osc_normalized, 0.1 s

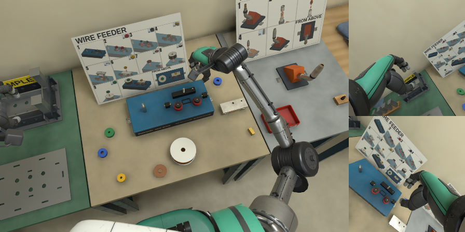R 562 -293 262, 1 1 -100, 98 22 2, 39, tips 15 20 124, 24 74 126, 7 73 125, -10 40 66, -22 39 59. L 489 220 442, 37 -3 -93, -93 8 -37, 43, tips 15 -18 124, 24 -76 126, 6 -76 126, -10 -40 66, -22 -39 60. Camera 111 -97 986, 41 -9 -91, -28 -96 -3

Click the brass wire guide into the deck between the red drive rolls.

[-0.001, 0.000, 0.000, 0.000, 0.000, 0.000, 0.15, 0.004, -0.025, 0.006, -0.006, 0.031, 0.006, -0.006, -0.036, -0.018, 0.000, 0.000, 0.000, 0.000, 0.000, 0.000, -0.001, 0.000, 0.000, 0.000, 0.000, 0.000, 0.09, 0.000, 0.000, 0.000, 0.000, 0.000, 0.000, 0.000, 0.000, 0.000, 0.000, 0.000, 0.000, 0.000, 0.000, 0.000]
